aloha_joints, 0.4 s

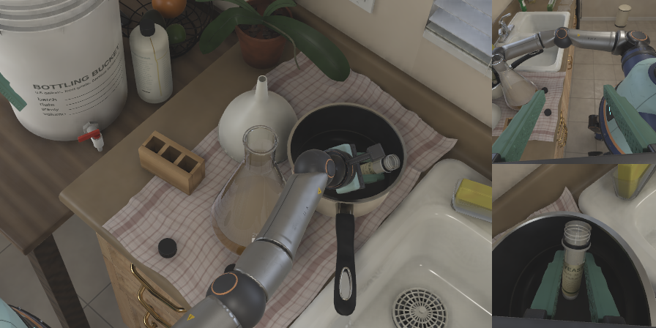R joints 95 8 -122 30 87 -41 -101, 783 -220 76, 72 -15 -67, -52 -76 -39, 26. L joints 106 52 -34 106 -43 90 5, 265 123 441, 8 -83 -56, -99 -12 4, 80. Torso joints 336. Camera 9 -544 1339, 41 34 -84, 66 -75 2
[1.852, 0.900, -0.594, 1.854, -0.756, 1.577, 0.083, 1.00, 1.665, 0.137, -2.129, 0.521, 1.512, -0.719, -1.756, 0.33, 0.336]

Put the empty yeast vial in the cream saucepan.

[1.852, 0.899, -0.595, 1.853, -0.756, 1.577, 0.083, 1.00, 1.654, 0.143, -2.119, 0.512, 1.520, -0.714, -1.772, 0.00, 0.336]
